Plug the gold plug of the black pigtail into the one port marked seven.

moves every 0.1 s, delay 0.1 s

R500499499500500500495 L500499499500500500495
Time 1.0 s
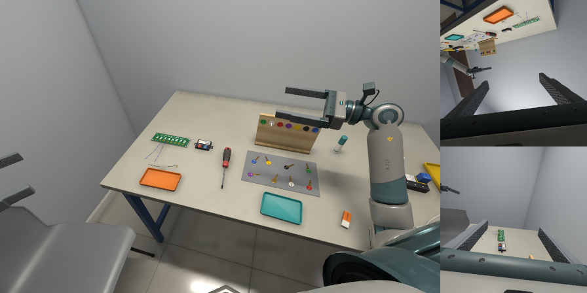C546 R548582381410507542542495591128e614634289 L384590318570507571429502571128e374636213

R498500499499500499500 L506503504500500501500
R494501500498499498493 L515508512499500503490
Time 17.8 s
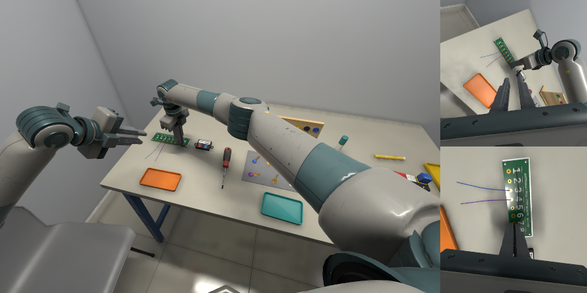C546 R453656406500600501549500587003e519578350 L434608365531569565552430550020e365605267

hold
R502502498500500500500
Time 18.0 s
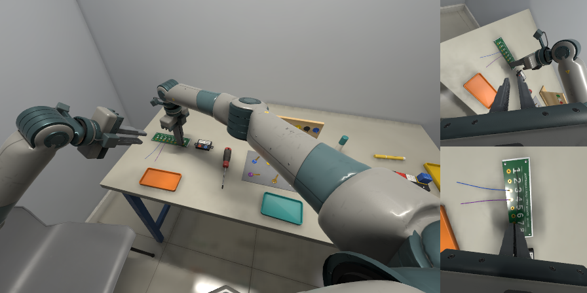C546 R453656406500600500549500587003e518578350 L434608365531569565552430550020e365605267

R502503498
R502505498
R502505498
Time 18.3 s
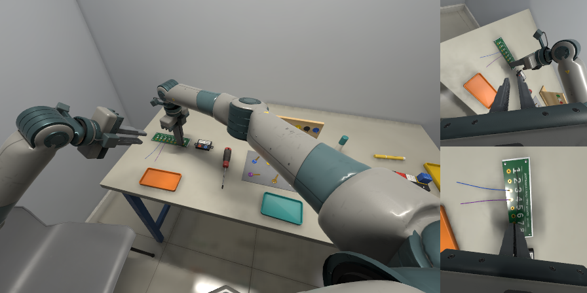C546 R453657406499600500548500587003e518578350 L434608365531569565552430550020e365605267

R502505498
R502506498
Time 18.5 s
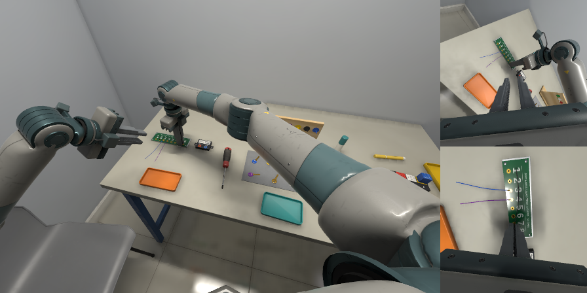C546 R453657406499600500548500587003e518578350 L434608365531569565552430550020e365605267

hold
hold
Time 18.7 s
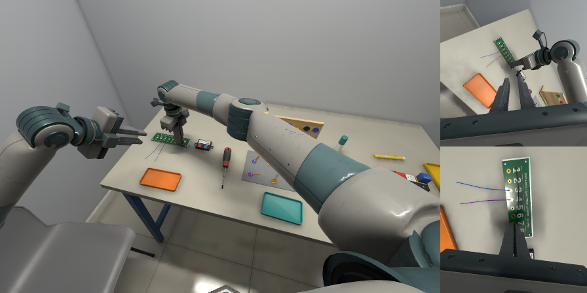C546 R453657406499600501548500587003e518578350 L434608365531569565552430550020e365605267

R502504498
R502502498
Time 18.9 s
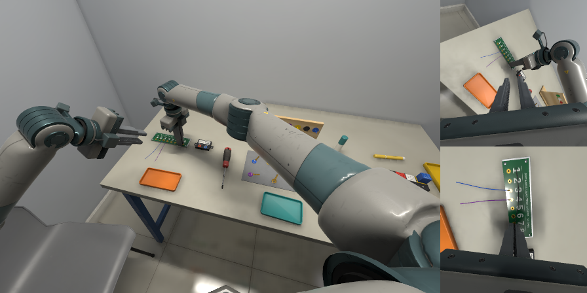C546 R453657406499600501548500587003e518578350 L434608365531569565552430550020e365605267

R502500498
R502499498
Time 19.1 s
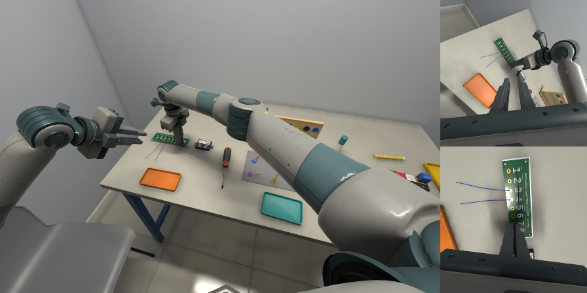C546 R453657406499600501548500587003e518578350 L434608365531569565552430550020e365605267

hold
hold
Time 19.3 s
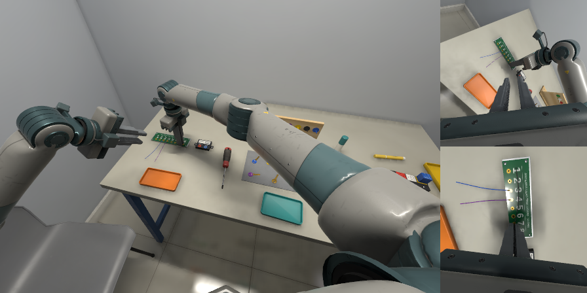C546 R453657406500600500548500587003e518578350 L434608365531570565552430550020e365605267

R502498498500500500510
R502498498500500500506
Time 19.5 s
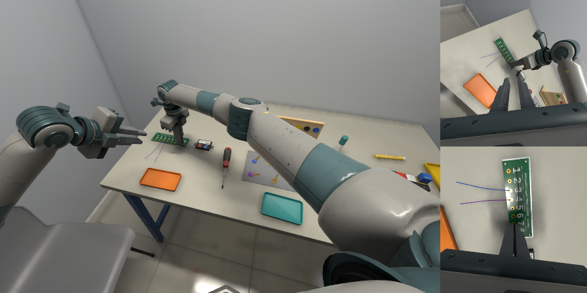C546 R453657406500600500548500587003e518578350 L434608365531569565552430550020e365605267

hold
hold
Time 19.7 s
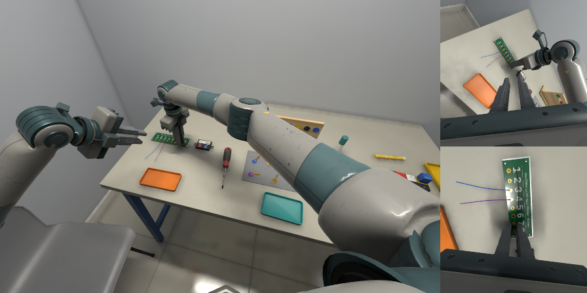C546 R453657405500600500548500587007e518578350 L434608365531569565552430550020e365605267

hold
R501492499
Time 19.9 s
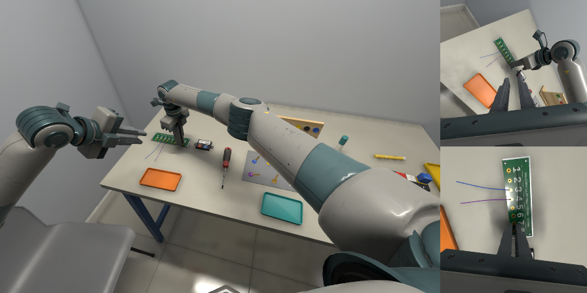C546 R453657405500600500548500587008e518578350 L434608365531569565552430550020e365605267

R501485499501500501508
R502474498504500503500
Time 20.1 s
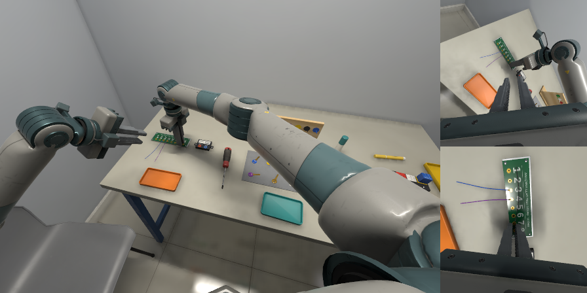C546 R453656405500600500548500587008e518578350 L434608365531569565552430550020e365605267

R503466497508500505518
R506462495512500508500
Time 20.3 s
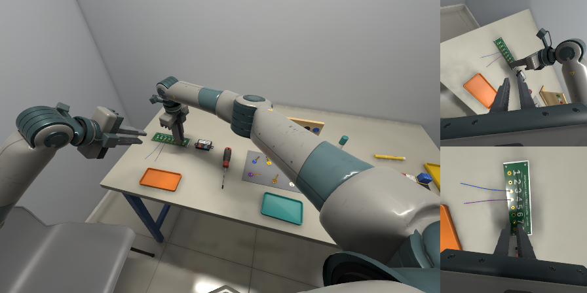C546 R453652405498600502548499587026e521577351 L435608365531569565552430550020e366605267

R507462491515500510510e559499513
R510465485516500511500
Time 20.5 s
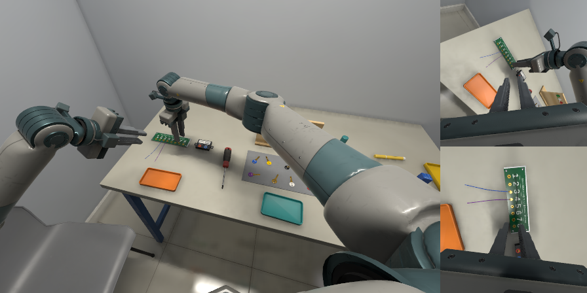C546 R454646405494599510549494587036e529575354 L434608365531569565552430550020e365605267

R512468481515500512504
R513474479512500510500
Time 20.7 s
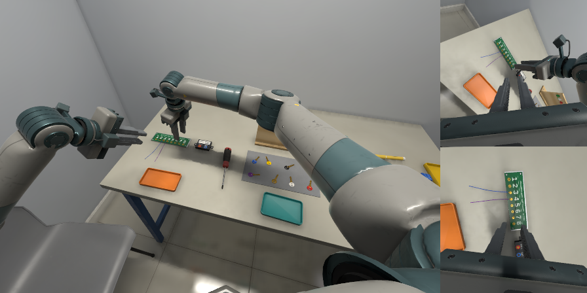C546 R455641403488597519549489586040e539576356 L434608365531569565552430550020e365605266

R513481481508500507500
R509489486
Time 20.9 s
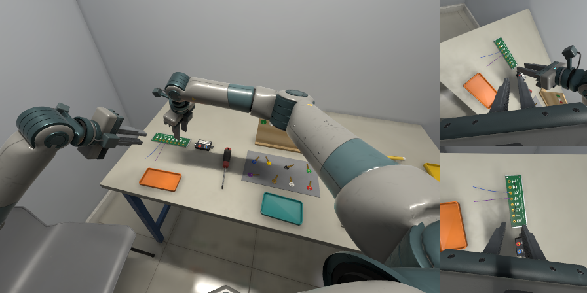C546 R457637399483595526550485585040e549576357 L434608365531569565552430550020e365605267

R505494492502500502500
hold
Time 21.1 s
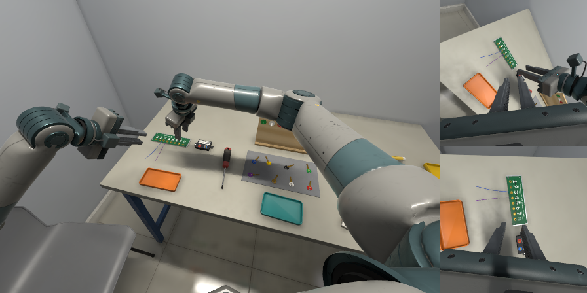C546 R459635397481594529550484585040e554576357 L434608365531570565552430550020e365605267

R500499498500500500500
hold
